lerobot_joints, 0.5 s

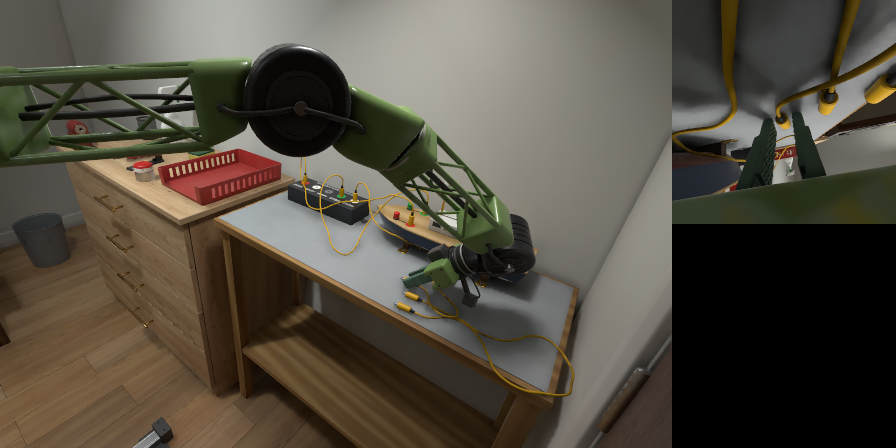R joints 16 80 49 32 86 35, 1019 -146 856, -31 63 -71, -90 -44 0, 22. Torso joints 816. Base. Camera 550 -621 1345, 43 77 -48, 88 -46 6
{"j1.pos": 16.1, "j2.pos": 79.6, "j3.pos": 48.5, "j4.pos": 31.5, "j5.pos": 86.5, "j6.pos": 35.5, "grip.pos": 21, "t1.pos": 815.6, "forward.pos": 0.0, "left.pos": 0.0, "turn_left.pos": 0.0}

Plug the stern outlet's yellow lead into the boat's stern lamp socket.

{"j1.pos": 16.1, "j2.pos": 79.6, "j3.pos": 48.5, "j4.pos": 31.5, "j5.pos": 86.5, "j6.pos": 35.5, "grip.pos": 0, "t1.pos": 815.6, "forward.pos": 0.1, "left.pos": 0.1, "turn_left.pos": 0.0}
